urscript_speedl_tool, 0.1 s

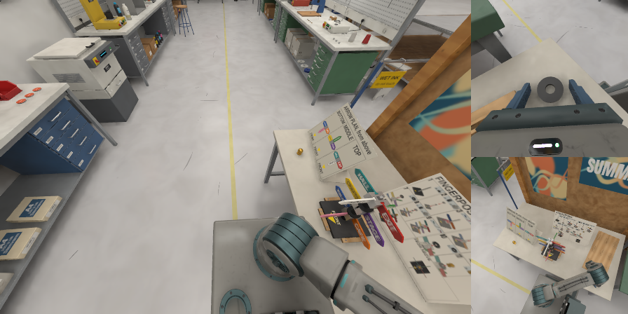R 456 813 -303, -34 70 -63, -88 -1 47, 78. Base. Camera 834, 0 80 61, 100 0 0

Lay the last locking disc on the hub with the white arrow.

speedl(in_tool([0.000, 0.000, 0.000, 0.00, 0.00, 0.00]), a=5)
rq_move(74)
set_base([0.000, 0.000, 0.00])
